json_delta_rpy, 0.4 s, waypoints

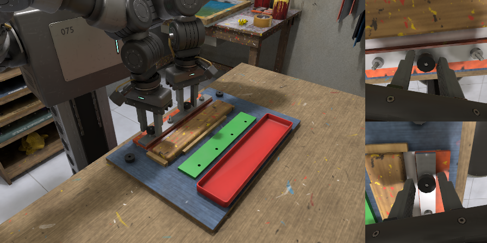R 416 -15 61, 0 0 -100, -94 -33 0, 35. L 394 133 61, -1 0 -100, -18 -98 0, 34. Camera 904 -339 507, -60 54 -59, 67 74 -2

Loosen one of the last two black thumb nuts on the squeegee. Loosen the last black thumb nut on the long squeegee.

{"right": {"position": {"x": -0.7, "y": -0.3, "z": -0.1}, "rotation": {"roll": -0.2, "pitch": 0.2, "yaw": -49.2}, "grip": 0.00}, "left": {"position": {"x": 0.1, "y": -0.1, "z": 0.8}, "rotation": {"roll": 0.0, "pitch": 0.0, "yaw": -49.3}, "grip": 0.00}}
